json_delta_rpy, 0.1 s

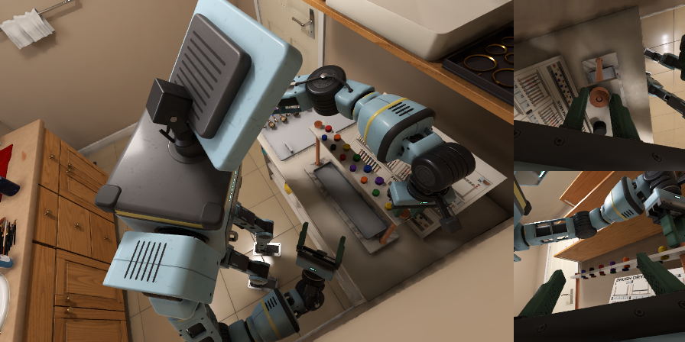R 356 -74 195, 18 71 68, 93 -35 13, 99. L 554 -28 274, 0 0 -100, -99 -10 0, 30. Base. Camera 339 -307 906, -24 51 -82, 97 14 -20

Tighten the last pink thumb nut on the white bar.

{"left": {"position": {"x": 0.1, "y": 0.2, "z": -1.5}, "rotation": {"roll": 0.0, "pitch": 0.0, "yaw": 0.9}}}
